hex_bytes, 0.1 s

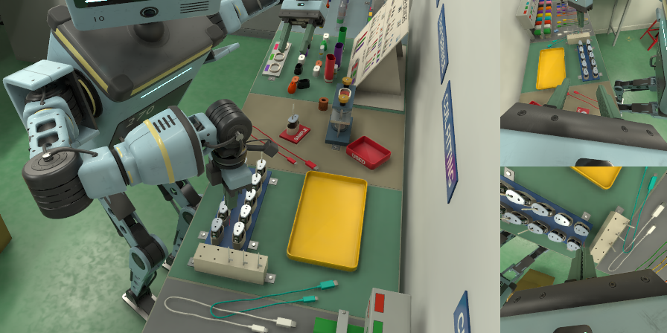R -43 765 728, -1 100 1, 44 1 -90, 1. L 106 627 1131, -29 61 -74, -84 20 50, 50. Base. Camera 1720, 0 67 74, 100 0 0

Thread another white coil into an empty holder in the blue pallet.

8657A0801800801986FFD8008008008008008008B4800800800
